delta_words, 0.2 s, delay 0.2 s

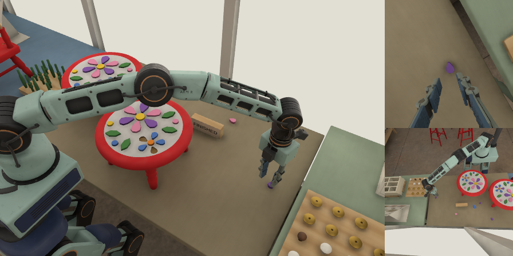R 241 853 587, -1 100 0, 64 0 -77, 36. Base. Camera 917, -1 73 69, 100 1 0

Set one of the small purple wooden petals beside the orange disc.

R right 12 down 20 tipright 1 B500500500
